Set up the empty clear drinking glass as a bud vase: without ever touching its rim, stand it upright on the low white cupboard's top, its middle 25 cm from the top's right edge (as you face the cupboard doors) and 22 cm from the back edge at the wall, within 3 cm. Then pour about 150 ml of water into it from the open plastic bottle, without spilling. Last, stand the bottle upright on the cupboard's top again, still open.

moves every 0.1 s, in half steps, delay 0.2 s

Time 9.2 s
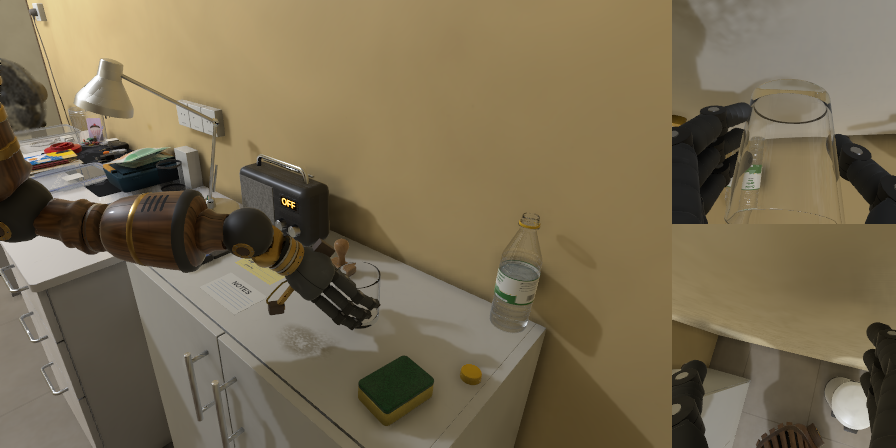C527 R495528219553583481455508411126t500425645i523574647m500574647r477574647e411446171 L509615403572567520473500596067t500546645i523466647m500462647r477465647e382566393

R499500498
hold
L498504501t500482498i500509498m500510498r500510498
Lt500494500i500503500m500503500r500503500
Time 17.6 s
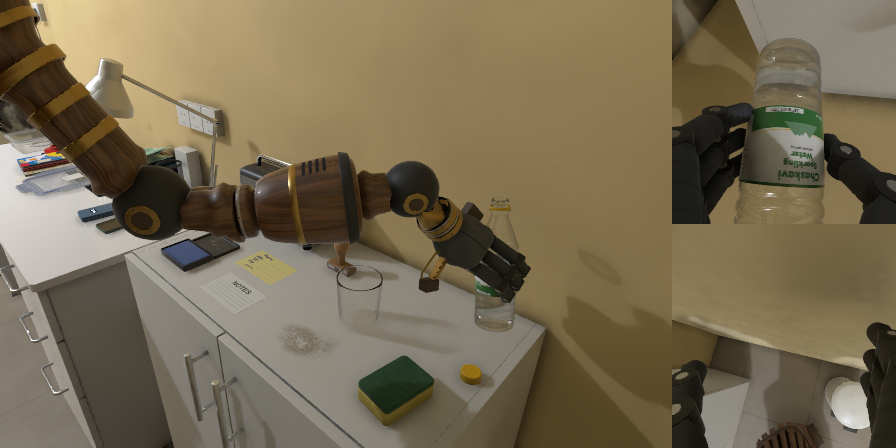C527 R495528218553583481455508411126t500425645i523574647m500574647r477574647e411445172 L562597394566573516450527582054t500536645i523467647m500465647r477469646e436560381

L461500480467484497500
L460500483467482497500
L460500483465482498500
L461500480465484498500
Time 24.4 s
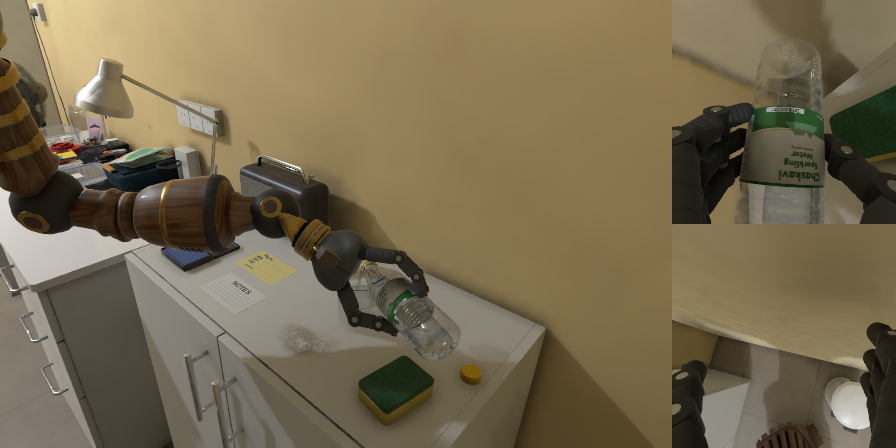C527 R495528218553583481455508411126t500425645i523574647m500574647r477574647e411445171 L524595373580544459444579475054t500537645i523468647m500465647r477469647e392566398

L499518498526500514500
L498518501528500513500
L498506505528500513500
L501494508528500513500
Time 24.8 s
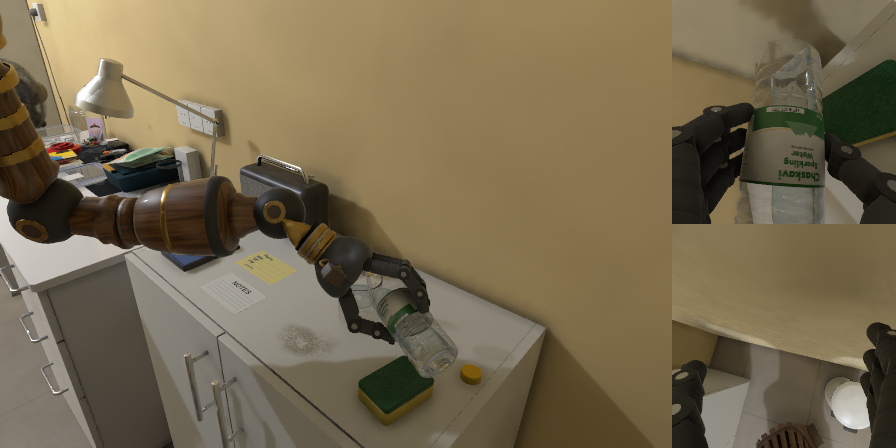C527 R495528218553583481455508411126t500425645i523574647m500574647r477574647e411445171 L524600373576557468437577489054t500537645i523468647m500465647r477469647e395567392

L522490513529504509500
L542492521527510503500
L550494524529514502500
L550496524530516502500
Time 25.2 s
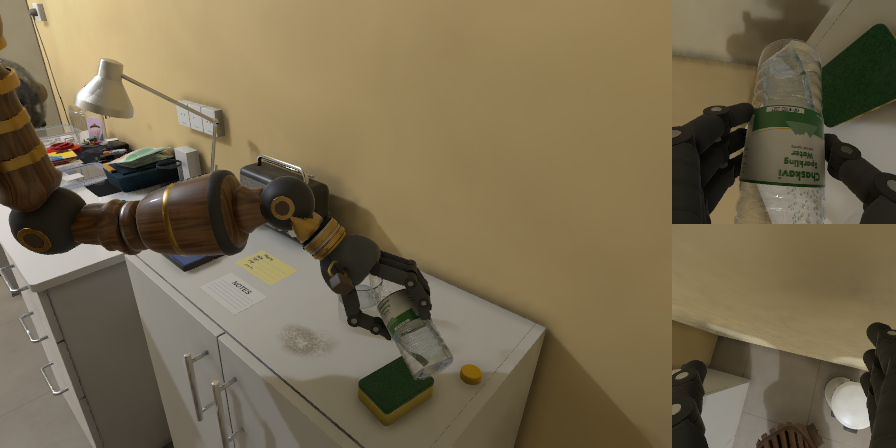C527 R495528218553583481455508411126t500425645i523574647m500574647r477574647e411445171 L527599376570568481432573507054t500537645i523468647m500465647r477469647e403568388

L544494520532516501500
L539494518532516501500
L536494517532516501500
L536494517532516501500
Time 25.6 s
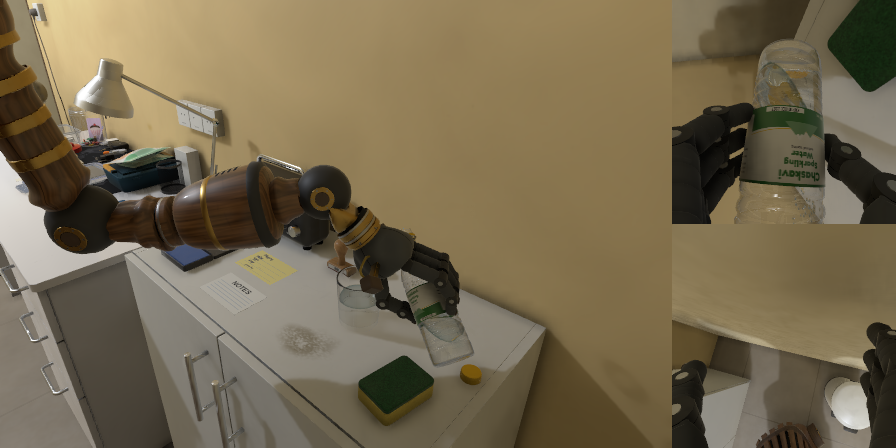C527 R495528219553583481455508411126t500425645i523574647m500574647r477574647e411445171 L538599381567573489433567533054t500537645i523468647m500465647r477469647e415566386

L536494517532516501500
L536496517532516501500
L533496515532514501500
L533494513532514501500
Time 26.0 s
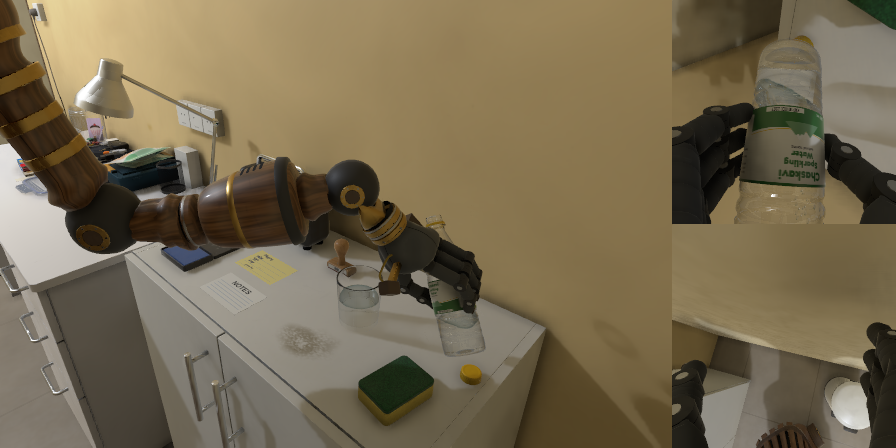C527 R495528218553583481455508411126t500425645i523574647m500574647r477574647e411445171 L546598385566575499438555556054t500537645i523468647m500465647r477469647e424564383

R496498500 L531492514532516501500
L532494516532516501500
L537498520530516502500
R503500503 L540498521530516502500
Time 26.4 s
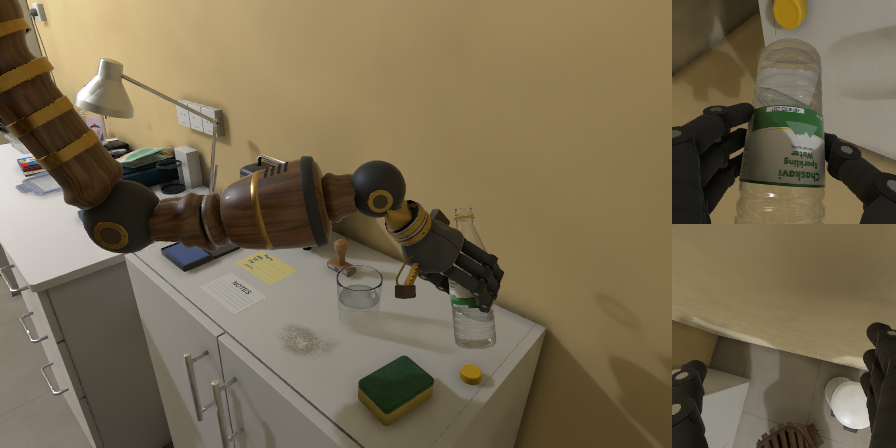C527 R494528218553583481455509411126t500425645i523574647m500574647r477574647e411445172 L554597389565575510446537575054t500537645i523468647m500465647r477469647e431562380

L542496521532516501500
L541496519532516499500
L546498521532514499500
L551506522530514502500
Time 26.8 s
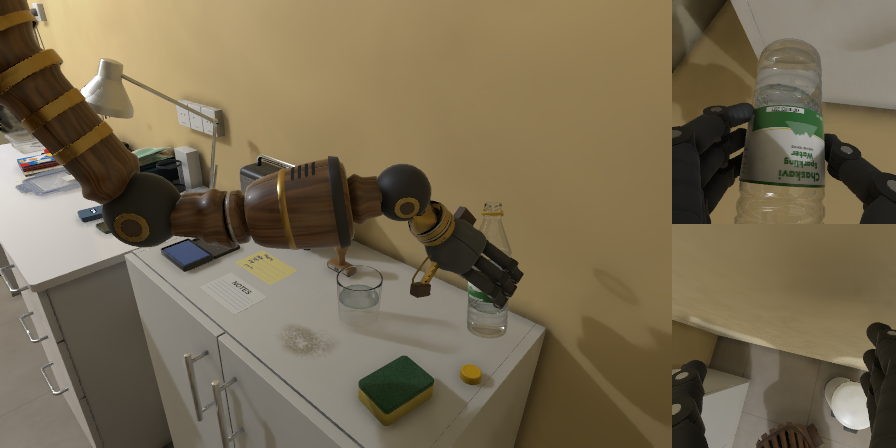C527 R495528219553583481455508411126t500425645i523574647m500574647r477574647e412444172 L563597394566572520456516588054t500537645i523468647m500465647r477469647e440558379

L540522517520510501500
L521536511
L507532506
L500518500
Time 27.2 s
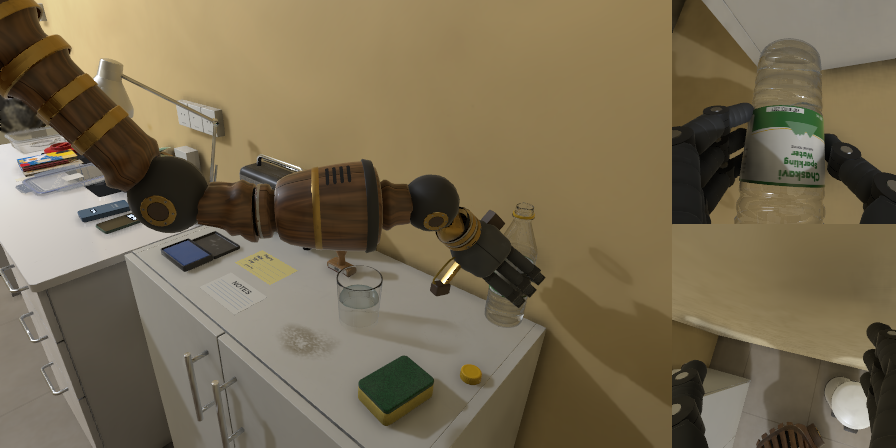C527 R495528218553583481455509411126t500425645i523574647m500574647r477574647e411445171 L573601398568569527463499593054t500537645i523468647m500465647r477469647e448552378

L497508499
L497502499
hold
hold
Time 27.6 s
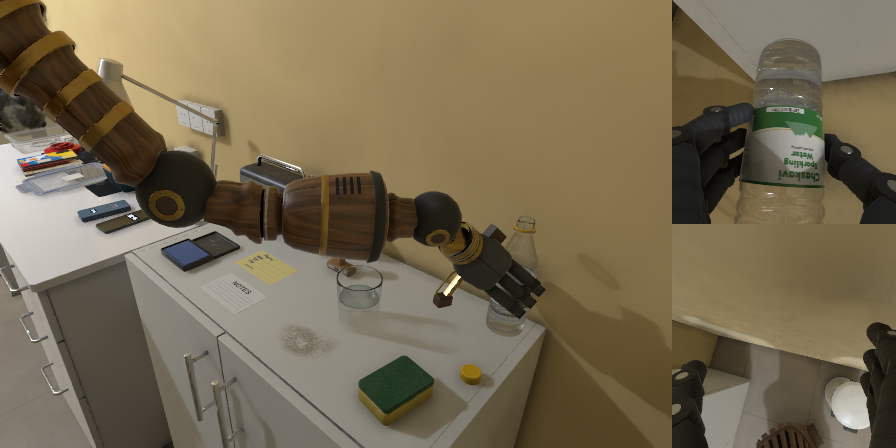C527 R495528219553583481455508411126t500425645i523574647m500574647r477574647e411445171 L573605399568568527463500593054t500537645i523468647m500465647r477469647e449552378

hold
Lt500482496i500509498m500510498r500508498
Lt500496500i500502500m500502500r500502500
Lt500501500i500499500m500499500r500499500
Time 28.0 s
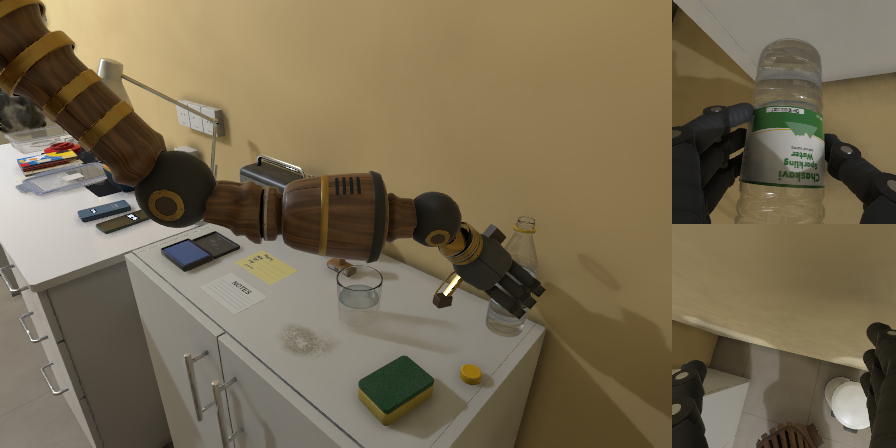C527 R495528218553583481455508411126t500425645i523574647m500574647r477574647e411446171 L573605399568568527463500593054t500537645i523468647m500465647r477469647e449552378

Lt500502500i500498500m500498500r500498500
Lt500503500i500497500m500497500r500497500
Lt500504500i500493500m500495500r500493500
Lt500511500i500487500m500490500r500484500
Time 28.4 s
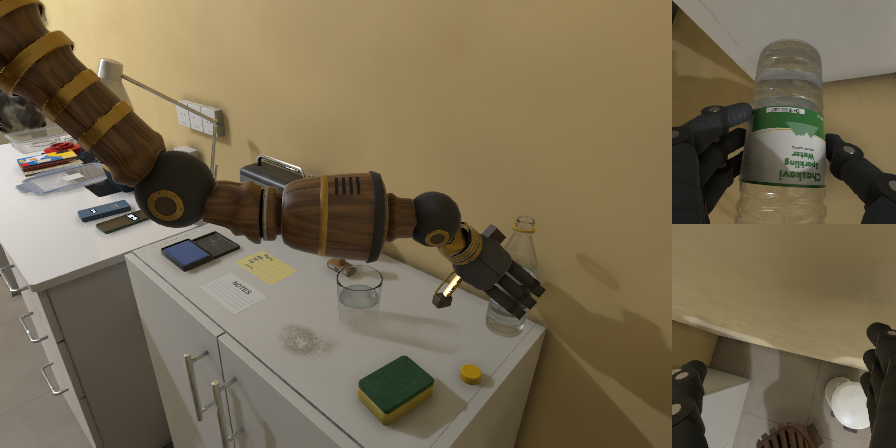C527 R495528218553583481455508411126t500425645i523574647m500574647r477574647e411446171 L573605399568568527463500593059t500540645i523466647m500463647r477467647e449552378

R500498500 Li500489500m500492500r500488500
Lt500505500i500493500
Li500498500
L497496499t500505500i500494500m500494500r500494500
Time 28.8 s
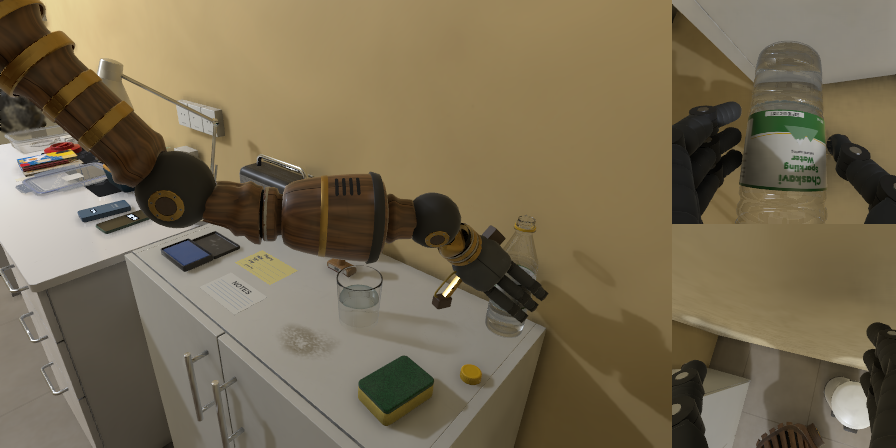C527 R495528218553583481455508411126t500425645i523574647m500574647r477574647e411445172 L573605398568568527463500593076t500548645i523454647m500454647r477454647e449552378

L488486496t500511500i500488500m500488500r500488500
R498498501 L476476492
R499500498 L467464485
L456454478
